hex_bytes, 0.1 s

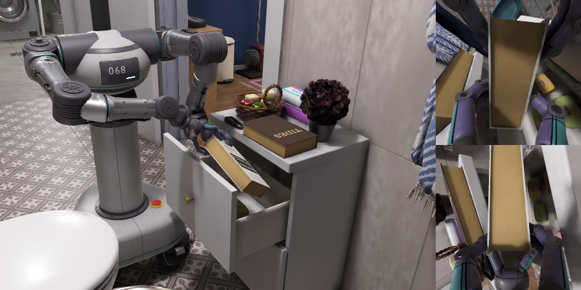R -3 482 997, 75 65 13, -63 76 -17, 33, tips 0 -21 96, 8 24 97, -8 23 97. L 22 512 1030, 56 36 -74, -67 73 -15, 33, tips 0 23 95, 8 -21 97, -8 -21 97. Camera 750, 1 44 90, 100 -1 0

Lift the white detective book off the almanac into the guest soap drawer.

7D78348497BA80F7DFC668008008008008008008008008007A483C80A7FD8077C6C72800800800800800800800800800
